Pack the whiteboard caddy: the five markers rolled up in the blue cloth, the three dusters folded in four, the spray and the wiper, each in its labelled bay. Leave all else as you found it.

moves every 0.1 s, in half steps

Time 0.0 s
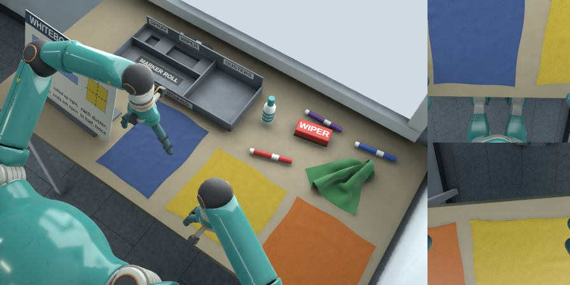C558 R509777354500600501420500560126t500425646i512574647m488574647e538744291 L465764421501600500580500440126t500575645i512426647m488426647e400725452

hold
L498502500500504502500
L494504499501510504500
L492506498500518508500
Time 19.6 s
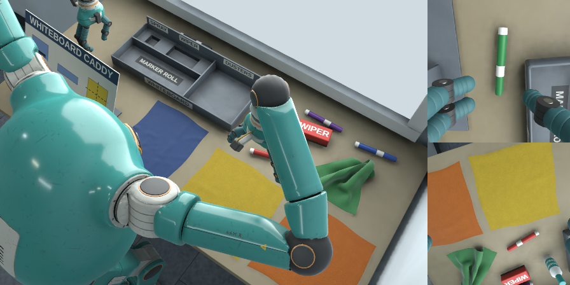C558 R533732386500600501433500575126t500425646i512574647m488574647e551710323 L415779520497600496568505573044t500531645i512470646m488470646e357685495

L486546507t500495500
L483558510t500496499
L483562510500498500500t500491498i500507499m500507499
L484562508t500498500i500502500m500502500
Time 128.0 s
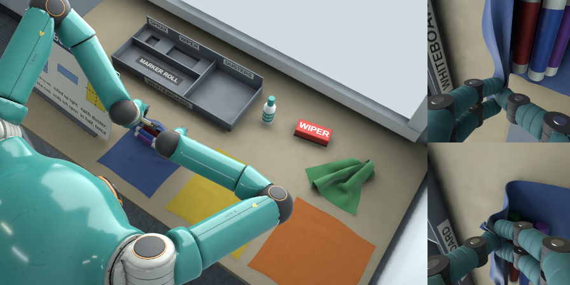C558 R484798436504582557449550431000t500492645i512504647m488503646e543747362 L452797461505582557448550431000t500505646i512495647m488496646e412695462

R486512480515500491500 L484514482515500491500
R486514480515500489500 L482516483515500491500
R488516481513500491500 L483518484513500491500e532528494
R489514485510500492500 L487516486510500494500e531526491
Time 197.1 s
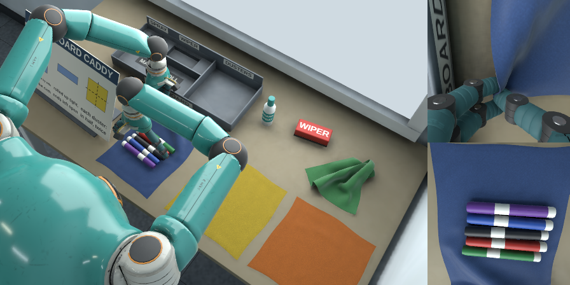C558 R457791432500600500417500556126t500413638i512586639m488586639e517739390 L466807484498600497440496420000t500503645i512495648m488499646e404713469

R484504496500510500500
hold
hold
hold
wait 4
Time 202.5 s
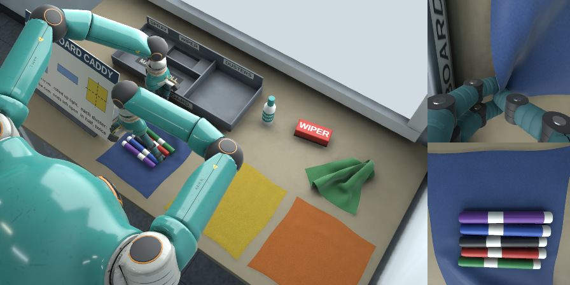C558 R455795432500600500420500561126t500413638i512586639m488586639e515741391 L466807483498600497440496420000t500503645i512495648m488499646e404713469

R492546506502506500500
R495546503
R498544501500502500500
R500540500
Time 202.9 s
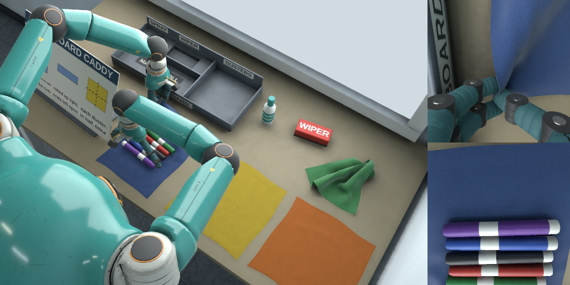C558 R454805433500600500422500563126t500413638i512586639m488586639e513747390 L466807483498600497440496420000t500503645i512495648m488499646e404713469

R500534500
R500524500
R500516500
R500508500
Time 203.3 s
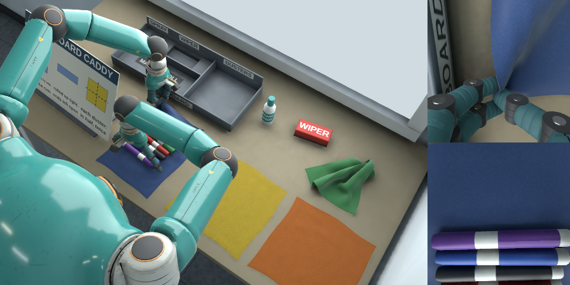C558 R454811433500600500422500563126t500413638i512586639m488586639e512750389 L466807483498600497440496420000t500503645i512495648m488499646e404713469

hold
hold
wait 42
R499500504
R499500506
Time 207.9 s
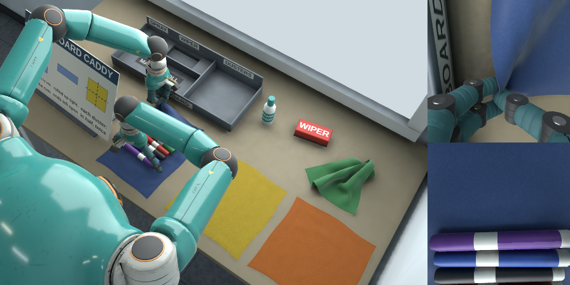C558 R454811433500600500422500563126t500413638i512586639m488586639e512750389 L466807483498600497440496420000t500503645i512495648m488499646e404713469

hold
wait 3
Rt500503502i500498502m500497502
Rt500511507i500489507m500489507
Rt500513507i500487507m500487507
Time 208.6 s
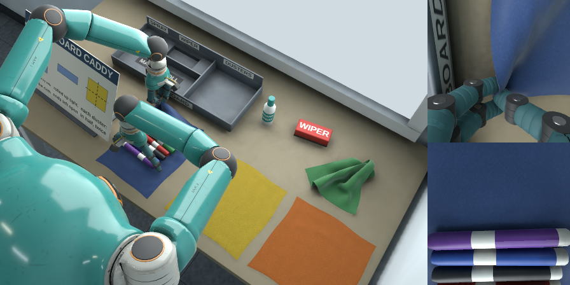C558 R454811434500600500422500563126t500416641i512583642m488583642e512750390 L466807484498600497440496420000t500503645i512495648m488499646e404713469

Rt500504502i500495502m500496502
Rt500498499i500497501m500498501
Rt500500501i500497501m500496501
Rt500503502i500497502m500496502
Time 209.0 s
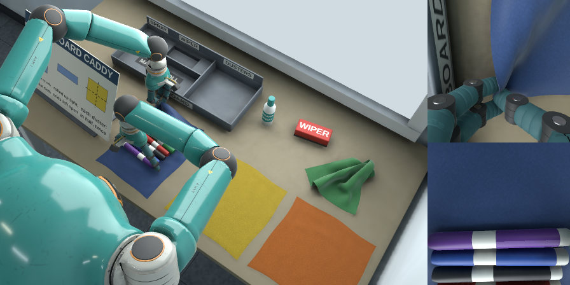C558 R454811434500600500422500563126t500421644i512575645m488576645e512750390 L466807484498600497440496420000t500503645i512495648m488499646e404713469

Rt500506502i500497501m500496501
Rt500507503i500493502m500497502
Rt500510503i500490502m500493502
Rt500512504i500489503m500490504
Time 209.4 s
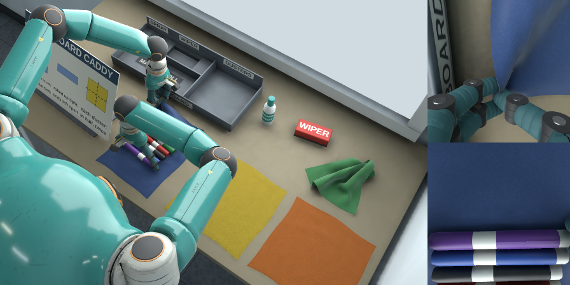C558 R454811434500600500422500563126t500425646i512569647m488575646e512750390 L466807484498600497440496420000t500503645i512495648m488499646e404713469

Rt500510503i500494501
Ri500496501m500491504
Rm500491503
Rt500506502i500499500m500492503
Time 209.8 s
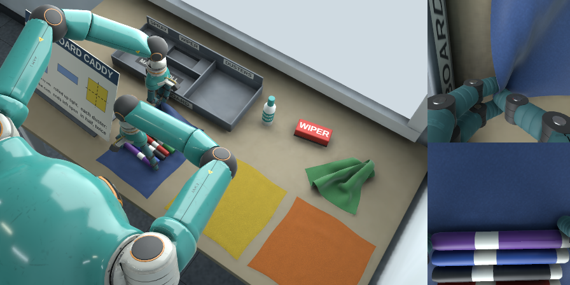C558 R454811434500600500422500563125t500428646i512564648m488576646e512750390 L466807484498600497440496420000t500503645i512495648m488499646e404713469

Rt500504501i500500499m500493502
Rt500503501i500501500m500494503
R500500502t500502500i500502499m500495502
hold
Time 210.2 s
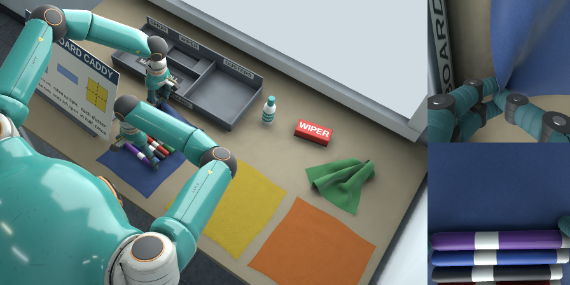C558 R454811434500600500422500563126t500427646i512565648m488577646e512750390 L466807483498600497440496420000t500503645i512495648m488499646e404713469

R501500502t500501501m500495502
R505500503500498500500t500501501
R505500505i500503499
R505500505m500496501
